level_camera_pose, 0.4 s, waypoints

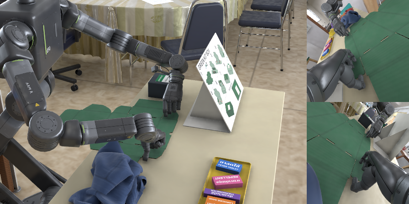R -14 868 1289, 3 99 10, 27 -10 96, 33, tips 17 13 108, 16 78 108, 6 43 74, -10 40 66, -22 39 60. L 62 868 1575, -2 100 -10, 26 10 96, 32, tips 18 -14 108, 16 -78 107, 6 -44 75, -10 -40 66, -22 -39 60. Base. Camera 869, 0 46 89, 100 0 0
R497717572503599510527490596033t500500500i500500500m500500500r500500500l500500500 L515717644498600490526510596032t500500500i500500500m500500500r500500500l500500500 B500500500

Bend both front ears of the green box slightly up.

R499717576503599511529489595027t498506498l501500500 L519718646497599490529510595028t497496499
